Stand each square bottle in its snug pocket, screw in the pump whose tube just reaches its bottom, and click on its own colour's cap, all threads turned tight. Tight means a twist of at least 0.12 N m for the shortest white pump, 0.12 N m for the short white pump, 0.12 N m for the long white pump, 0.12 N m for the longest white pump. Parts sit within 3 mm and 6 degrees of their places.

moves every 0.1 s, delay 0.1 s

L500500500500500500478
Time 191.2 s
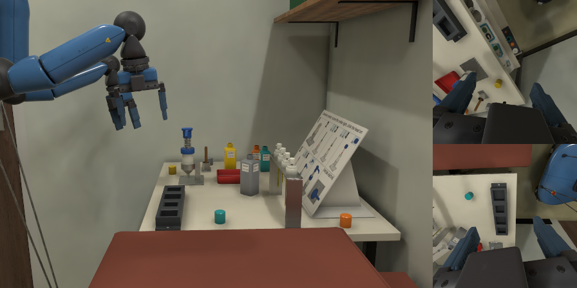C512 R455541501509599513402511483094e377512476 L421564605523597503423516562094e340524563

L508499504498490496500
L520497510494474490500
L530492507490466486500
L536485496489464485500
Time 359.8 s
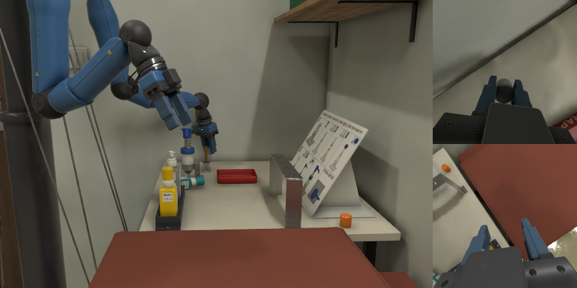C512 R481539476546587480461499408056e390529515 L494602670517597519575500434029e413528625

L515468471500515500500
L516466465500515500500
L514467460500516501500
L510471457499516501500
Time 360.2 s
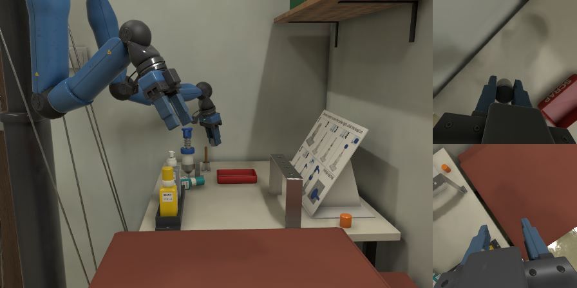C512 R481539476546587480461499408056e390529515 L501589658521596516558500419029e413528623

L506475455499516500500
L503478452499516500500
L499482449500515500500
L495486448500515500500
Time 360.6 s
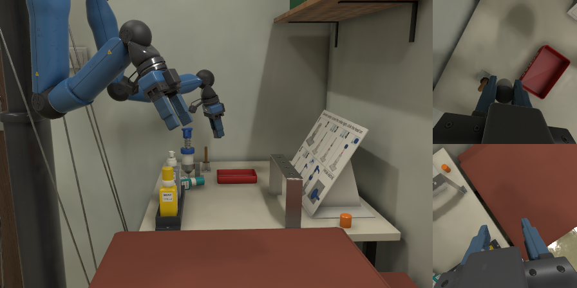C512 R481539476546587480461499408056e390529514 L504576635524597509534500406029e410529619

L492491448499516500500
L490494448499516500500
L489494447499516500500
L489495447499515501500
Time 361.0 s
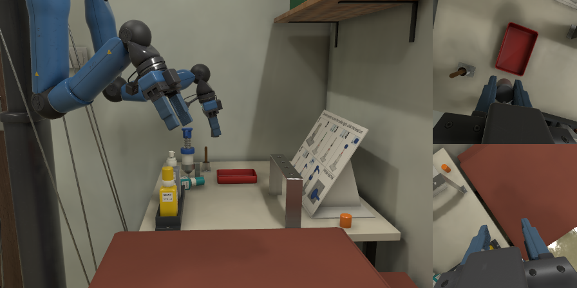C512 R481539476546587480461499408056e390529514 L501572614526596504513501401029e407529617

L489495447499515501500
L488495447499516500500
L487495448500516500500
L486495448500516500500
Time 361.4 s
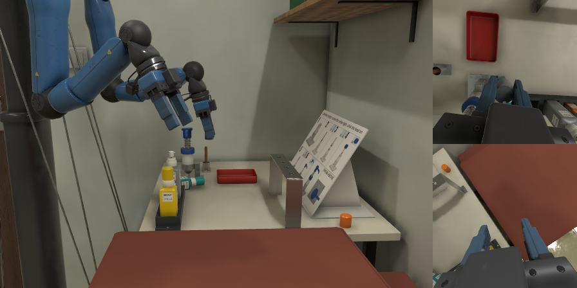C512 R481539476546587480461499408056e390529514 L495569588526597497486501401029e406529615

L483495449499516500500
L480496450499515501500
L475496452499515501500
L471497455499516500500
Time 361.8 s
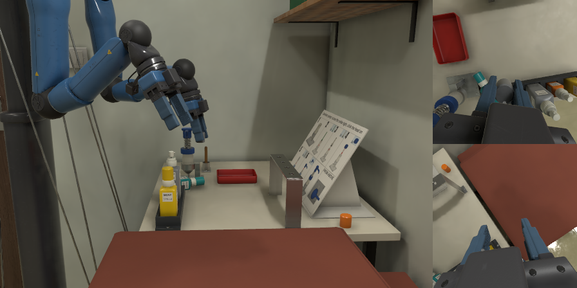C512 R481539476546587480461499408056e390529514 L488567568524597492466501406029e407529613

L468498460499516500500
L466498465500516500500
L469499474500516500500
L476500483499514501500
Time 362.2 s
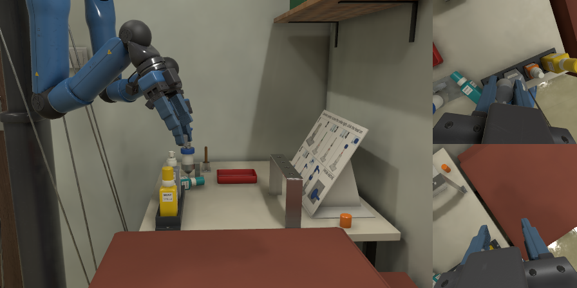C512 R481539476546587480461499408056e390529514 L472566548522596486441501419029e404529612

L487501491499508501500
hold
L500500500
L500500500500500500500
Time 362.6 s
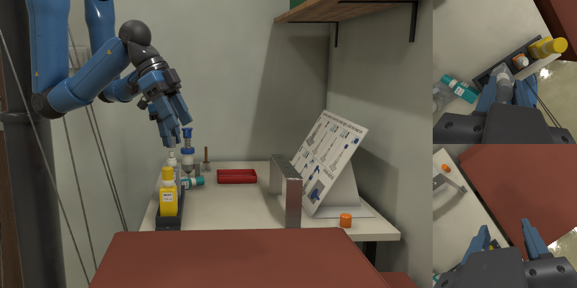C512 R481539476546587480461499408056e390529515 L467566545519597483433500425029e403529612

L500501500
L500509501
L500517502500500500492
L500518501
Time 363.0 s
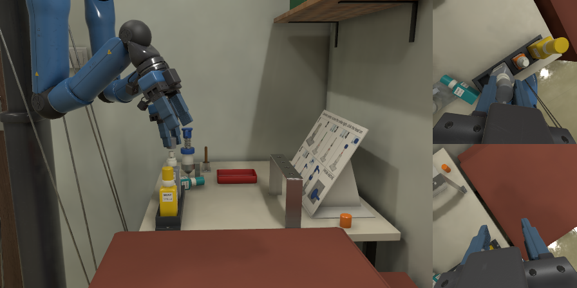C512 R481539476546587480461499408056e390529515 L467569545519597483433500425029e403529613

L500515500
L500512500
L499510500
L500509500
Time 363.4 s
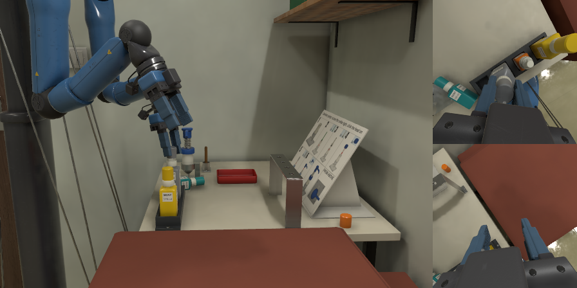C512 R481539476546587480461499408056e390529515 L467576545519597483433500425030e402529614

L501509500
L500509500
L500511500
hold
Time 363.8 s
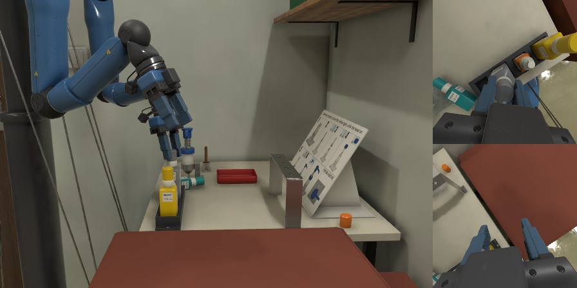C512 R480539476546586480461499408056e390529515 L467577545520596483433500425031e402529613

L501510500
L500506500
L500501501
L500498501
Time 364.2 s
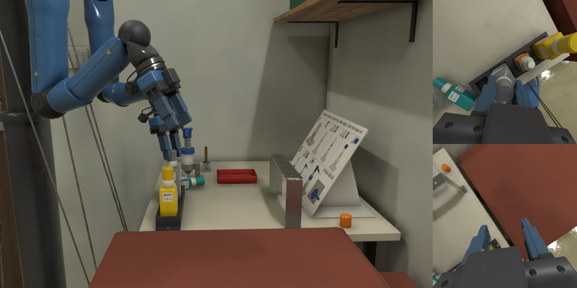C512 R481539476546587480461499408056e390529515 L467577545520597483433500425031e402529614

L500497500
L500497500
hold
hold
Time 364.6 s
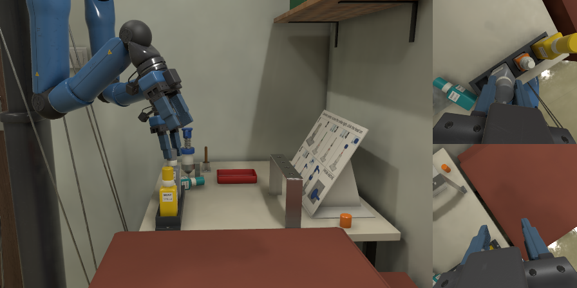C512 R481539476546587480461499408056e391529514 L467576545519597483433500425031e402529614

hold
L500502500
L500504500500500500510
L500502500500500500509
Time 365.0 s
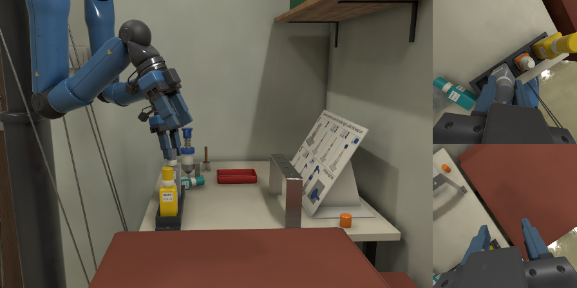C512 R481539476546587480461499408056e390529514 L467577546519597483433500425031e402529614

L499501500
hold
hold
hold
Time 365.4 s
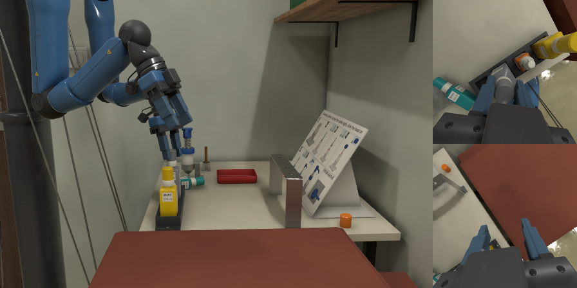C512 R481539476546587480461499408056e390529515 L467577545520597483433500425040e402529614

L500497500
L497485503
L495473505500499500500
L494469507500493499500
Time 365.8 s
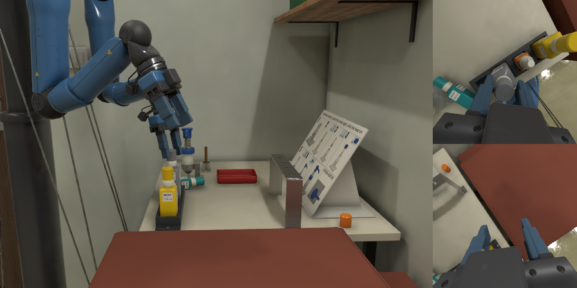C512 R481539476546587480461499408056e390529515 L466572546520597483433500425040e401529614

L494471510499485499517
L496485518499482499500
L497500525499482499500
L498510527499482498500
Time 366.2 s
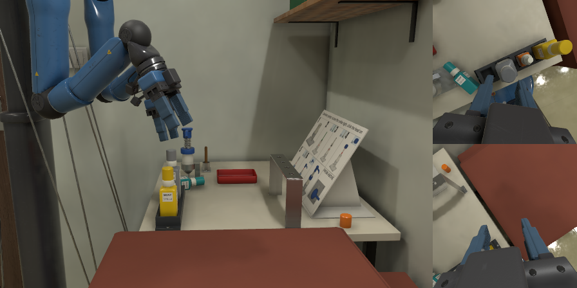C512 R481539476546587480461499408056e390529515 L464563553525596486451500413040e397529618

L498517527500483498500
L498520528500483498500
L499520527500482498500
L499521526500482498500
